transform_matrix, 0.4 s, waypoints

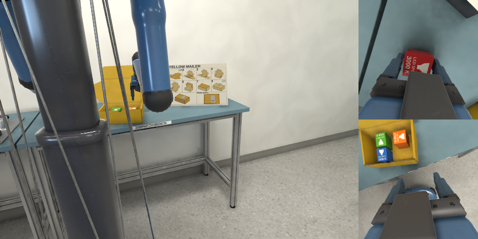R 417 -140 1022, 49 10 -87, 9 -99 -6, 78. L 605 416 880, 22 14 -97, 54 -84 0, 78. Base. Camera -713 -252 1302, 94 -6 -34, -8 -100 -4
right matrix: 0.866 0.093 0.491 0.417 0.049 -0.994 0.100 -0.140 0.497 -0.062 -0.865 1.022; gripper: 0.078
left matrix: 0.816 0.535 0.218 0.605 0.516 -0.845 0.141 0.416 0.259 -0.003 -0.966 0.880; gripper: 0.078
base: 0.000 0.000 0.000

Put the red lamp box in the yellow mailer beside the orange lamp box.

right matrix: 0.870 0.091 0.485 0.417 0.052 -0.994 0.094 -0.140 0.491 -0.057 -0.869 1.022
left matrix: 0.816 0.536 0.218 0.605 0.517 -0.845 0.141 0.416 0.260 -0.002 -0.966 0.881; gripper: 0.038
